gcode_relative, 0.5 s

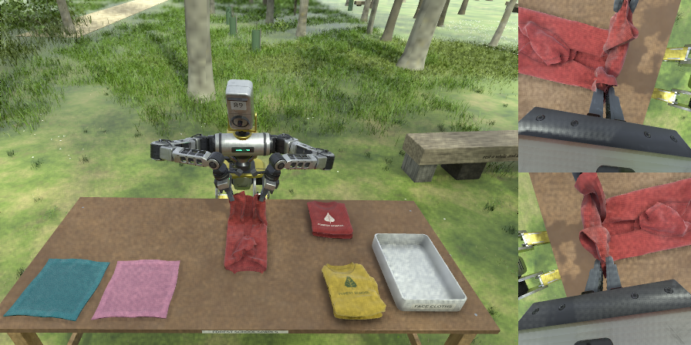R 410 -58 895, 1 30 -95, 100 -5 -1, 8. L 418 79 894, -2 -30 -95, -100 6 0, 7. Base. Camera 1597 -31 1803, -84 7 -54, 7 100 2

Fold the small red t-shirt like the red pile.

T1 G91 G1 X1.4 Y0.1 Z0.5 A0.0 B0.0 C0.0 S8.4
T2 G91 G1 X1.5 Y0.1 Z0.7 A0.0 B0.0 C0.0 S4.0
